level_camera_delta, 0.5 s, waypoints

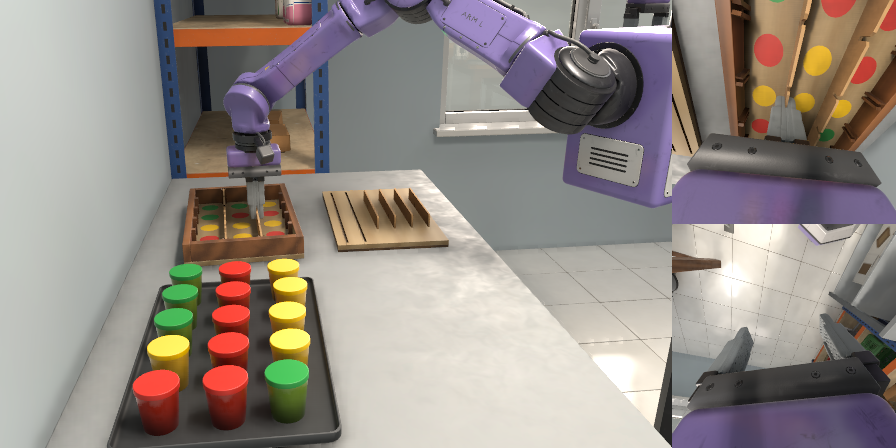R 709 124 1521, 0 100 0, -84 0 -53, 94. L -152 386 1125, 0 100 2, -98 0 -18, 2. Base. Camera 425, 0 35 94, 100 1 0

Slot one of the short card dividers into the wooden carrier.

R500500500 L500506500501500500518 B500500500
